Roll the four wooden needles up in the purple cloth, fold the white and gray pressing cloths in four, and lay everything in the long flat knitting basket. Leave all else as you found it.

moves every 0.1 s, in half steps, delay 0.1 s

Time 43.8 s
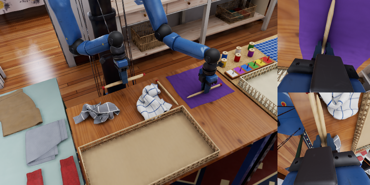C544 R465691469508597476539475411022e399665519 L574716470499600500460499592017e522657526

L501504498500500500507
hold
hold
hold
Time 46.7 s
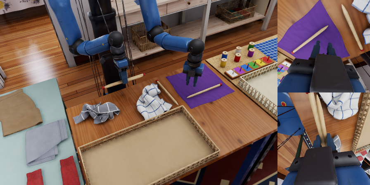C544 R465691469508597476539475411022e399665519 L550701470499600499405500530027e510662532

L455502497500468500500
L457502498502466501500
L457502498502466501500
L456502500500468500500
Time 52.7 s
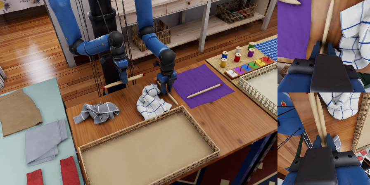C544 R465691469508597476539475411022e399665519 L521715471499600499411499455027e498665545

hold
hold
L499502497500500500493
hold
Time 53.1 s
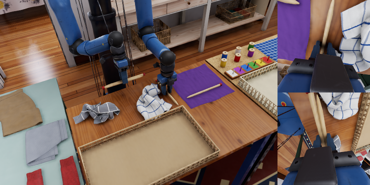C544 R465691469508597476539475411022e399665519 L521716471499600499411499455027e498665545

hold
L501504498500500500493
L501504498500500500493
L502504497500500500493
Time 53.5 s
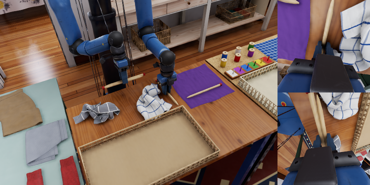C544 R465691469508597476539475411022e399665519 L521716471499600499411499455013e498665545

L502504497500500500495
hold
hold
L499504497500500500496
hold
L501504498
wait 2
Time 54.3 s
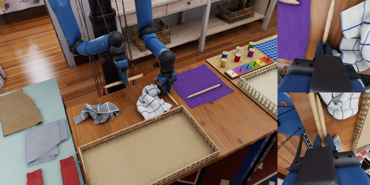C544 R465691469508597476539475411022e399665519 L521716471499600499411499455011e498665545

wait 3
L503480495
L504458493
L502450492
L502450492
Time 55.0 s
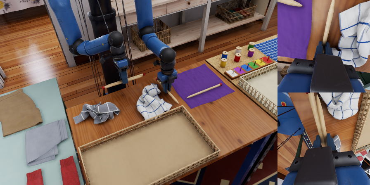C544 R465691469508597476539475411022e399665519 L522710471500600499411499455011e499665543

L504448493
L504452493
L503474495
L502496497
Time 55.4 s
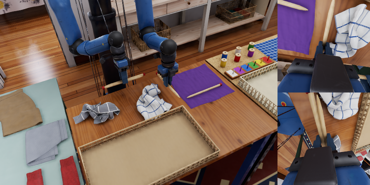C544 R465691469508597476539475411022e399665519 L522698470500600498411499455011e500664540

hold
hold
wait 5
B500501500
B500503501
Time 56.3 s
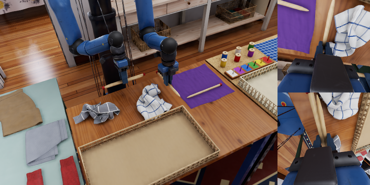C544 R465691469508597476539475411022e399665520 L522698470500600499411499455011e500664540

B500504501
B500505501
B500506501
B500508502
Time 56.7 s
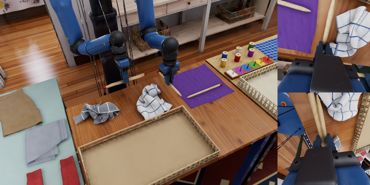C544 R467691470508597476539475411022e401665520 L525698471500600499411499455011e502664541

B500508502
B500509502
B500509502
B501510502
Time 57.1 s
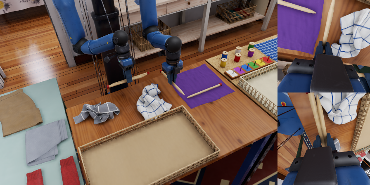C544 R472691471508597476539475412022e405665521 L529698472500600499411499454011e506664543

B501510502
B500510503
B500510503
B500510502
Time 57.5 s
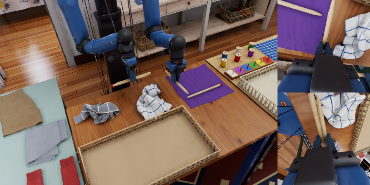C544 R477691473508597476540475412022e410665522 L535698474499600499411499453011e511664544

B500510502
B500509502
B500508502
B500508502
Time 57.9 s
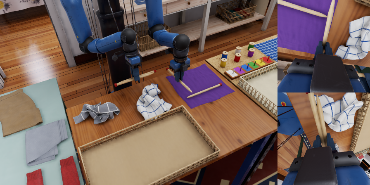C544 R481691474508597476541475412022e414665523 L539698476499600499412499453011e515664546

B500507502
B500505501
B500504501
B500503501
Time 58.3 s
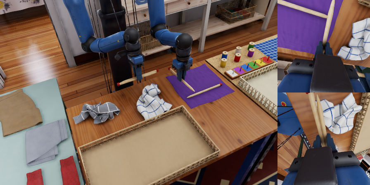C544 R484691475508597476541475412022e416665523 L541698477499600499412499453011e517664547

B500502500
hold
B500501500
B500502501
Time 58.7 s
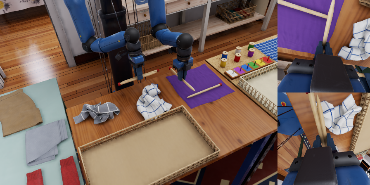C544 R485691475508597476541475412022e417665524 L542698477500600499412499453011e518664547

B500504501
B500505501
B500506501
B500506501
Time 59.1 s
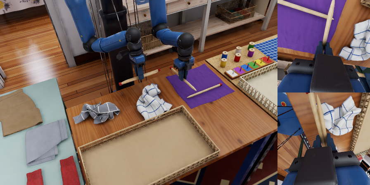C544 R487691476508597476541475413022e419665524 L544698478500600499412499452011e520664548

B501507502
B501508502
B500509502
B500510502
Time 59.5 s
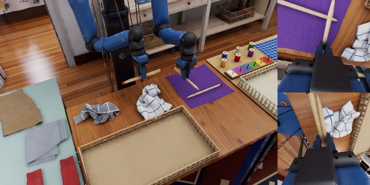C544 R491691477509597476542475413022e422665525 L548698480500600499412499452011e523664549

B500510503
B500511502
B500510502
B500510502
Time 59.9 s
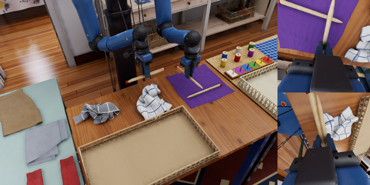C544 R496691479509597476542475413022e427665526 L553698482500600499413499451011e528664551

B500510503
B500510502
B500508502
B500507502
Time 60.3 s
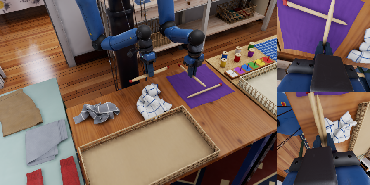C544 R500691481509597476543475413022e431665527 L558698484499600499413499451011e532664553

B500507502
B500507501
B500505501
B501504501
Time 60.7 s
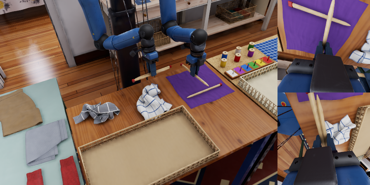C544 R503691482509597476543475414022e434665528 L560698485500600499413499450011e534664554

hold
hold
B499501500
hold
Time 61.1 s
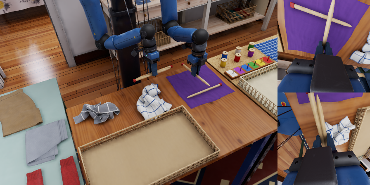C544 R504691482509597476544475414022e435665528 L561698485500600499413499450011e535664554

B500503501
B501504501
B500506501
B500506501
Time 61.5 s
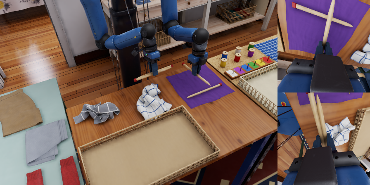C544 R506691483509597476544475414022e437665529 L563698486500600499413499450011e537664555

B500507502
B500508502
B500509502
B500509502
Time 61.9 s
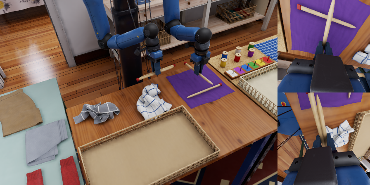C544 R509691484509597476544475414022e440665530 L567698488500600499414499449011e540664557

B500510502
B500510502
B501510503
B501510503
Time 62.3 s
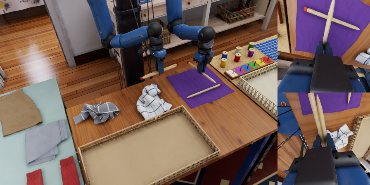C544 R514691486509597476545475414022e445665531 L572698490500600499414499449011e544664559

B500510502
B500510502
B500509502
B500508502
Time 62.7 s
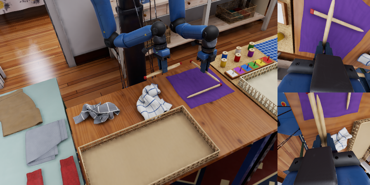C544 R519691487509597476545475415022e449665532 L576698492500600499414499448011e548664561

B500507502
B500507502
B500506501
B500504500
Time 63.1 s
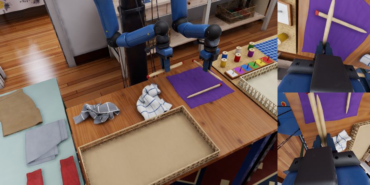C544 R522691489510597476546475415022e452665533 L579698494500600499415499448011e551664562

B500503500
hold
hold
B500501501
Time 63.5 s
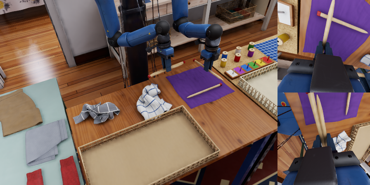C544 R523691489510597476546475415022e453665533 L580698494500600499415499448011e552664562

B500502501
B500504501
B500505501
B500506501
